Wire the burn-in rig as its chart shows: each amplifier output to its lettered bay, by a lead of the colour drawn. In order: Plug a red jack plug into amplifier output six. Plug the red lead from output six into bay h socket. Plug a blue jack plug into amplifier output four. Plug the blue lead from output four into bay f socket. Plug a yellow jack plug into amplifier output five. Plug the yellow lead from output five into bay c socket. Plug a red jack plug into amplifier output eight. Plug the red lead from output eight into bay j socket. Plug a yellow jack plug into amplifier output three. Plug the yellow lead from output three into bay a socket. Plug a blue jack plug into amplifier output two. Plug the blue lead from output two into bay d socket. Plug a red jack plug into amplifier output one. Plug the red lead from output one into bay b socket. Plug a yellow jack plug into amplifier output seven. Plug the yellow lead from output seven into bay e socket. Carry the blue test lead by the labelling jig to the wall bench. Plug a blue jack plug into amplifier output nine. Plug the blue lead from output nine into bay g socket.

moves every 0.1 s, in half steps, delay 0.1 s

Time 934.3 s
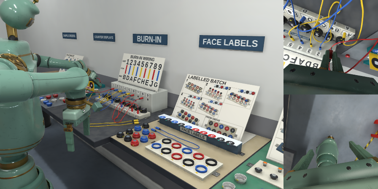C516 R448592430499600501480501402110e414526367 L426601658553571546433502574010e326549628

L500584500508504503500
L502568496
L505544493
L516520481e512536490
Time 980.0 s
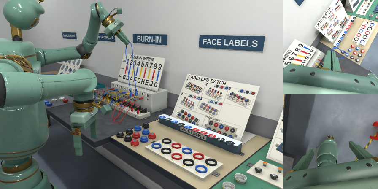C516 R456592424499600501480500402110e422527361 L486516555567574504460541418002e417529590

hold
hold
hold
hold
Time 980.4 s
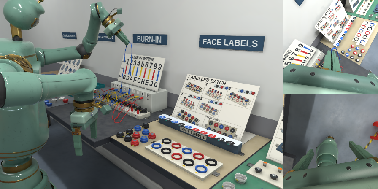C516 R456592424499600501480500402110e422527361 L486516555567574504460541418002e417529590

hold
hold
hold
hold
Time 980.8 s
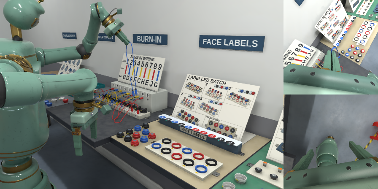C516 R456592424499600501480500402110e422527361 L486516555567574504460541418002e417529590

hold
hold
hold
hold
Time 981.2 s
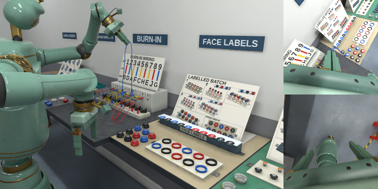C516 R456592424499600501480500402110e422527361 L486516555567574504460541418002e417529590

hold
hold
hold
hold
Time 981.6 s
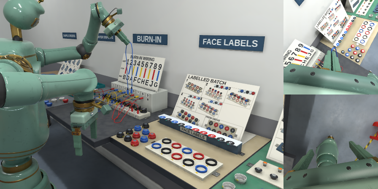C516 R456592424499600501480500402110e422527361 L486516555567574504460541418002e417529590

hold
hold
hold
hold
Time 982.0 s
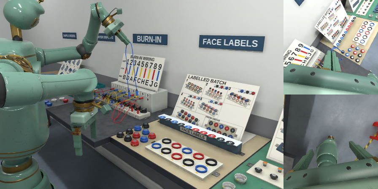C516 R456592424499600501480500402110e422527361 L486516555567574504460541418002e417529590

hold
hold
hold
hold
